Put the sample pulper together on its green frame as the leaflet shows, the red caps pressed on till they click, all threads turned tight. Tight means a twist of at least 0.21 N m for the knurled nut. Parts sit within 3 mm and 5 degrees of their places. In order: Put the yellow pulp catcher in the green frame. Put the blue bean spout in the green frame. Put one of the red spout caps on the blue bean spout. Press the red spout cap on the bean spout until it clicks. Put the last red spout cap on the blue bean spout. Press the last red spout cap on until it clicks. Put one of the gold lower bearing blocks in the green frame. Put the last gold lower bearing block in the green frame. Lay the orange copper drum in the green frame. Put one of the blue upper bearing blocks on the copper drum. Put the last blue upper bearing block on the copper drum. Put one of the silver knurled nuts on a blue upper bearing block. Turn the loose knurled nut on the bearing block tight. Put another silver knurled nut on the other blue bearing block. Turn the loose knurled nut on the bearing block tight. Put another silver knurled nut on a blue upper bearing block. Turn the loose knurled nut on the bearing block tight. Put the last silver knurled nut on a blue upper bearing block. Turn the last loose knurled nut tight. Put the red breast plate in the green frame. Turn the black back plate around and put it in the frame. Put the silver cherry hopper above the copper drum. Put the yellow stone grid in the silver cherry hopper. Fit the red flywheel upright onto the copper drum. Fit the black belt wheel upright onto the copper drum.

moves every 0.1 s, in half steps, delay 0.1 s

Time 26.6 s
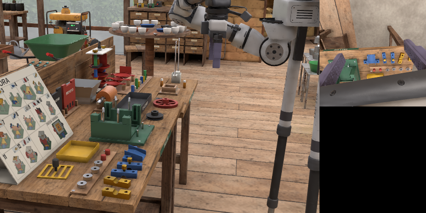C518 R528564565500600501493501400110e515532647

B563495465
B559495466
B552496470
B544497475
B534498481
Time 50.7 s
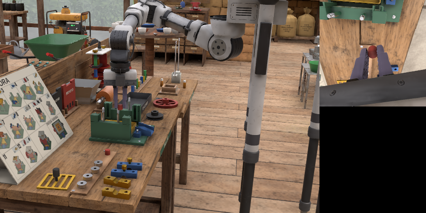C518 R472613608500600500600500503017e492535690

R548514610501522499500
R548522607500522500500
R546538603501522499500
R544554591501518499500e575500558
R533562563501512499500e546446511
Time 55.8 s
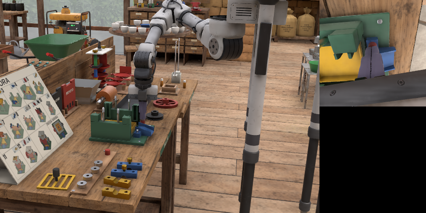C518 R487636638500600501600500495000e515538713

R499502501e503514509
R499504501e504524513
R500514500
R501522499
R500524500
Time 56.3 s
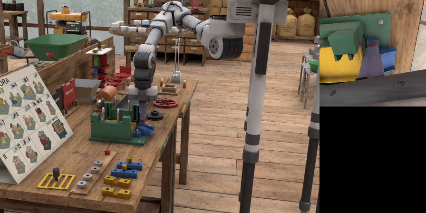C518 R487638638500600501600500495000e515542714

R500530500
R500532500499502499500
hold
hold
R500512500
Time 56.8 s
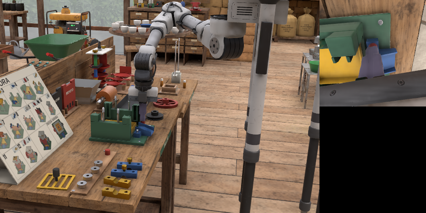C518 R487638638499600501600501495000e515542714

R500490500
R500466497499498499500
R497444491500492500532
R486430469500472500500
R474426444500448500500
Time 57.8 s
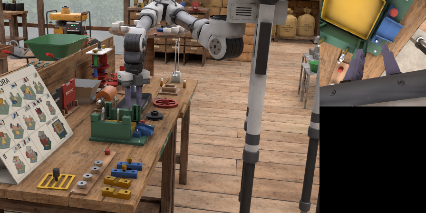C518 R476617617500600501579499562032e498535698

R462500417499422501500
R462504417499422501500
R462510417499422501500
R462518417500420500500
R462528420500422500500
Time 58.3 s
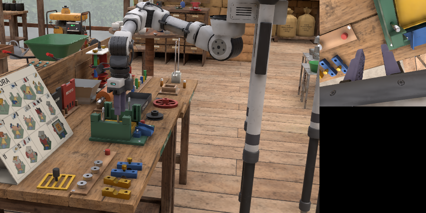C518 R465619592501600501509499600032e483543677

R466546427499432501500
R473562443499444501500
R484558466499466501500
R493544487499488501500
R499522499499498501500
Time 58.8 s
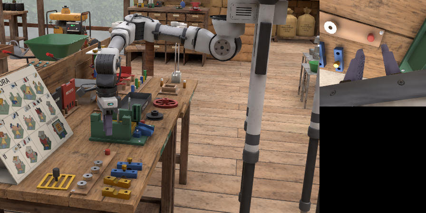C518 R459632579501600501467500594032e476553664

R500506500
hold
hold
R500518500
R501538499
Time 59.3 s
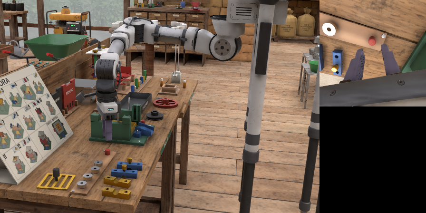C518 R459635579500600500467500594032e476554664

R501552499
R501554499
R500542500
R500526500
R500514500
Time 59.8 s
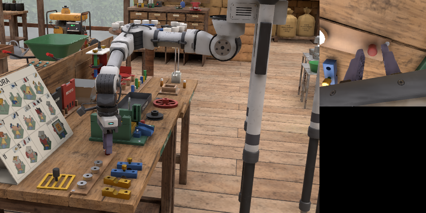C518 R459647579500600500467500594032e475560663

hold
hold
R501500501500500500468
hold
R500500500
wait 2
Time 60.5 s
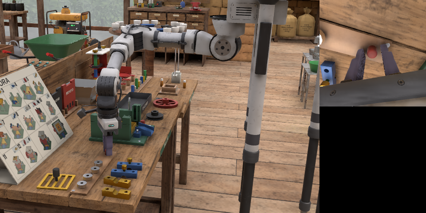C518 R459647579500600500467500594017e475560663

hold
hold
hold
R500476500e501494504
R500448500
R501416504500498500500
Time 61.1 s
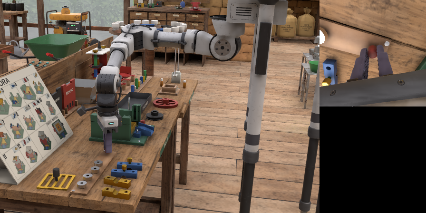C518 R459642579500600500467500594017e476558664

R504392507500494500500
R511384517500488500500
R519394529501478499500
R529430547501464499500
R539466563501452499500
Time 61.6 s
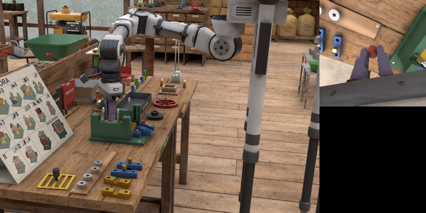C518 R464614587500600500447500585017e481544673

R545488579501440499500
R552498589500432500500
R555502591500430500500
R552506589501432499500
R545528576501442499500e551528573
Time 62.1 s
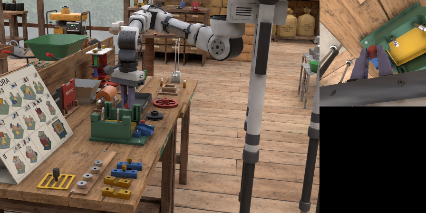C518 R477614608500600500410500543017e494544696

R536556560501454499500
R523582539501470499500
R512594519501484499500
R504576507
R500550503
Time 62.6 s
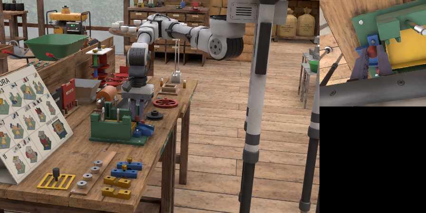C518 R483634618501600501402501519017e498555704

R500524500
hold
R500500500
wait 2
R499504501499500501500
R499508501
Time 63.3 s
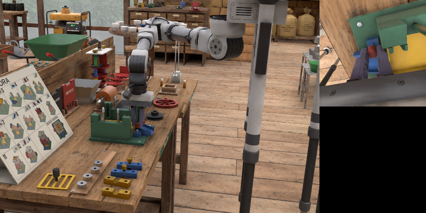C518 R482637618500600500402500519017e498557704

R499512501
R499514501
R500516500
R500516500
R500514500
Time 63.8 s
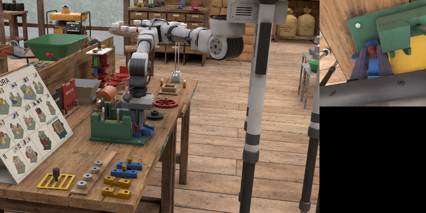C518 R482640618500600500402500519017e498559704

hold
hold
R500500500501500501510
R500500500500500500508
R500500500500500500500
hold
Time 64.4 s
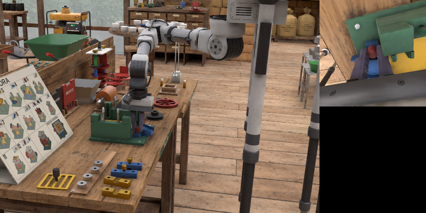C518 R482641618500600500402500519024e498559703

hold
hold
hold
R500492500
R499484499
R499480499
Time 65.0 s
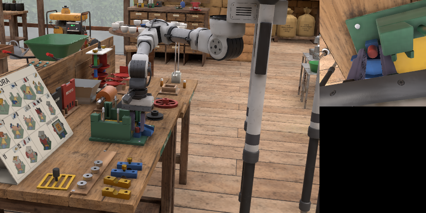C518 R482639618500600501402500519025e498558703

R500480500500500500475
R500486500
hold
hold
R500504500
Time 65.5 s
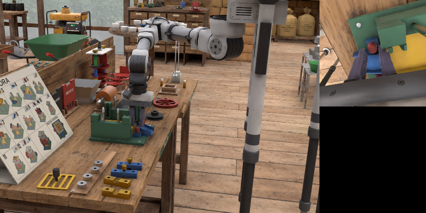C518 R482636618500600500402500519008e498556704

R501514501
R501522501
R500524500
R500532500
hold
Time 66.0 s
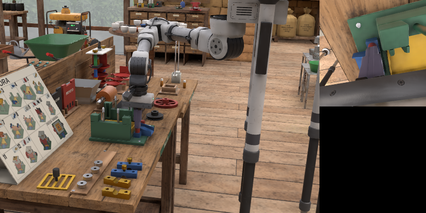C518 R482638618499600500402499519000e498558703

hold
R500512500
R500490500
R500464500
R500438497500498500538
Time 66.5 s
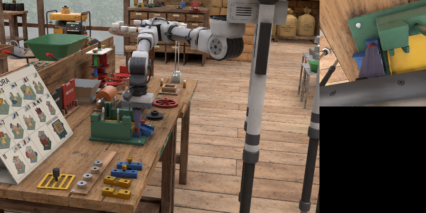C518 R482636618500600501402500519000e499555704

R500414489500496500500e503462497
R498400475500490500500
R497420450500480500500
R494450425501470499500
R490478401501460499500
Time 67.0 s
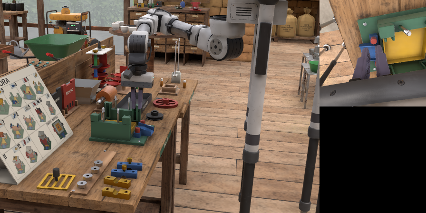C518 R481614608500600501400500505033e493546696

R488494381500452500500
R489500374499448499500
R491500373499448499500
R488502373499448501500
R488502373499446501500
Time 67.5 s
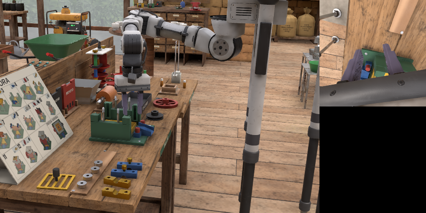C518 R479613577501600501407501463038e477548663

R488500373499446501500
R488500373499448501500
R488500373499448501500
R485502372499448501500
R487502374499448501500
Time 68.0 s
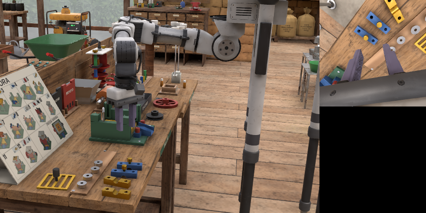C518 R475613539500600501440501420038e474551628

R488504378499450501500
R489518397499458501500
R489540419499466501500
R491572448499478501500
R493594473499488501500
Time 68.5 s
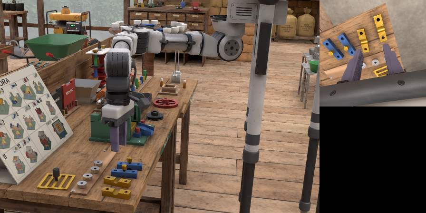C518 R473622514500600501472501404038e481558603

R495582489
R497554497
R499526501
hold
hold
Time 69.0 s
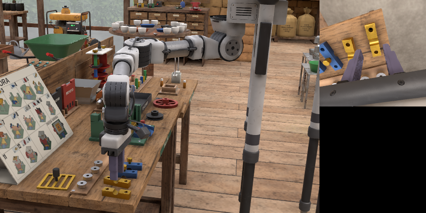C518 R473635513500600500474500403038e482565601

hold
R499518499
R497538497
R497552497
R499556499
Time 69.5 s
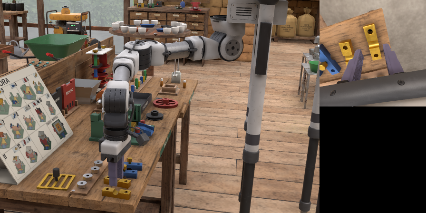C518 R472642512500600500474500403038e482568600

R500546500
R500528500
R500512500
hold
hold
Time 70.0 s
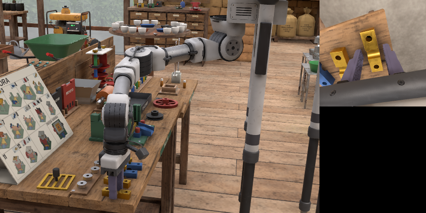C518 R472649512500600500474500403038e483572600

R500500500500500500462
hold
hold
hold
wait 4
R500480503
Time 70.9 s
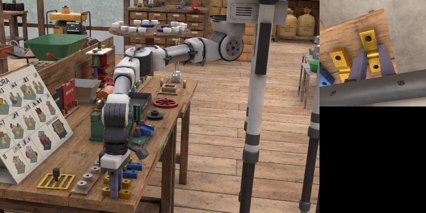C518 R472649512500600501474501403022e483572600

R498458513
R494440545
R489434580500498500500
R483438603e461466607
R484446613501498499500e470476615
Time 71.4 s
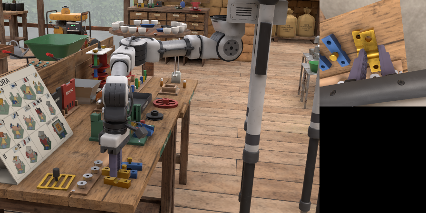C518 R470635528499600500475500403022e476563617

R484450616501496499500e478474616
R482452617e488464617
R482456620501498499500e497468617
R484460621501498499500
R482458620
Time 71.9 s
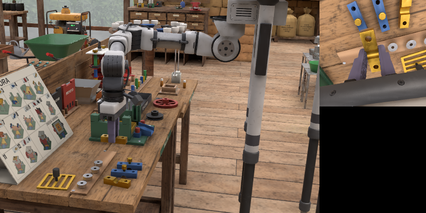C518 R465622559500600500477500403022e473556649

R482460620501498499500
R481462621501496499500
R482464623
R482468623503498500500
R482472620
